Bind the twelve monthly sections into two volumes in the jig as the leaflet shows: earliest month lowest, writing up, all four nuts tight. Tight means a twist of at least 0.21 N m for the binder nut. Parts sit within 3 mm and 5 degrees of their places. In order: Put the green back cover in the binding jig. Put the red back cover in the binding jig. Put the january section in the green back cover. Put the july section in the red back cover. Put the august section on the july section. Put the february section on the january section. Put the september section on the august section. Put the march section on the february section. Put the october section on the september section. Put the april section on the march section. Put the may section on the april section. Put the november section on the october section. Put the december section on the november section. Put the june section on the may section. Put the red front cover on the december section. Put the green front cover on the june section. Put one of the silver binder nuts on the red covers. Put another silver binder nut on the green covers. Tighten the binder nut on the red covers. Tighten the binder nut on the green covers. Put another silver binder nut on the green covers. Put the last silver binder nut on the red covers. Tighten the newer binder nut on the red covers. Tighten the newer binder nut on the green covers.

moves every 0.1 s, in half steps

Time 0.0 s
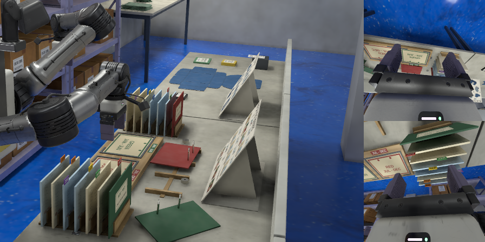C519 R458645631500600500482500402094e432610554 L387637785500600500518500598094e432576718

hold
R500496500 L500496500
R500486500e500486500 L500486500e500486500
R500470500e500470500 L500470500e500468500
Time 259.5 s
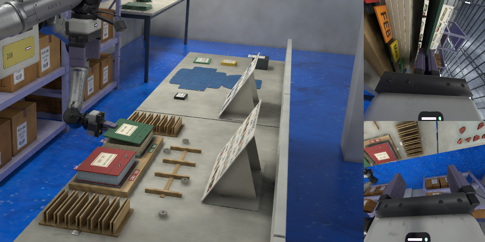C519 R445582592500600500481500402094e390559535 L445691765597510480510400499004e398616817

L500516500
L500514500
hold
hold
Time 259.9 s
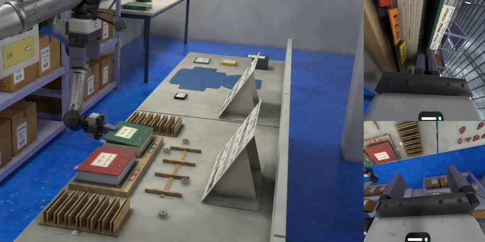C519 R445582592500600500481500402094e390559535 L445694765598510480510400499004e398619816

L500500502
hold
L500500500500500500510
L500500500
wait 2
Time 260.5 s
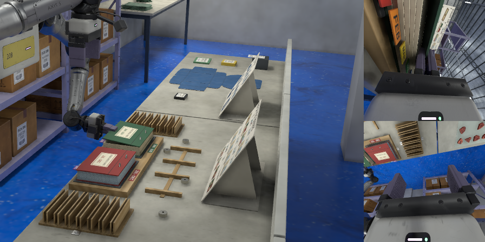C519 R445582592500600500481500402094e390559535 L445694765597510480510400499007e398619816

hold
hold
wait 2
L494504502
L488502503
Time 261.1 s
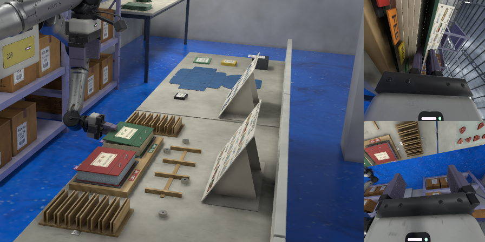C519 R445582592500600500481500402094e390559535 L445693765598509480509400499013e398619816

L473502506
L459500509
L451496510
L449488510
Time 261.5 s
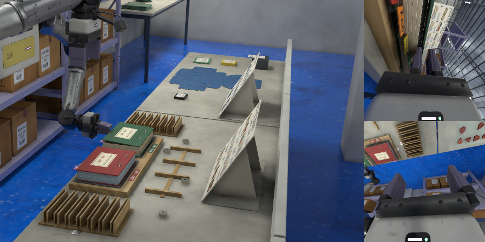C519 R445582592500600500481500402094e390559535 L437693767597510480510400499014e396618817

L457474509
L463460507
L476450504
L488448503
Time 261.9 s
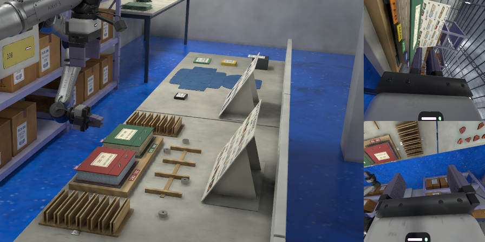C519 R445582592500600500481500402094e390559535 L429685768597510480510401499014e393612820

L498458502
L502472500
hold
hold
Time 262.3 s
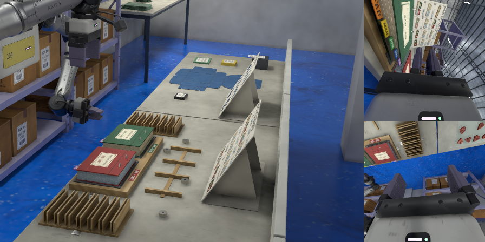C519 R445582592500600500481500402094e390559535 L429679768597510480510401499014e393606822

hold
B500504500
B500517500
B500533500
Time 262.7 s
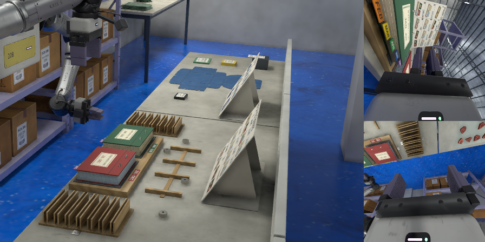C519 R445581595500600500481500402094e390559538 L430679771597510480510400499014e394607825

L503496510 B500544501
L501496508502500500500 B500547501
B499541500
B499528500
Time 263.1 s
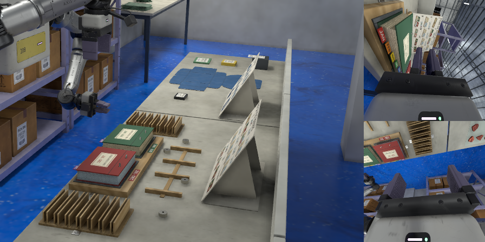C519 R449582615500600500481500402094e394559556 L433679791598510480510400498014e397607843

hold
hold
hold
hold
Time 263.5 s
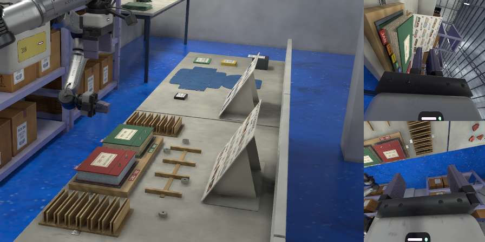C519 R449582615500600500481500402094e394559559 L433679791598510480510401498014e397607846

hold
L502500502
hold
hold
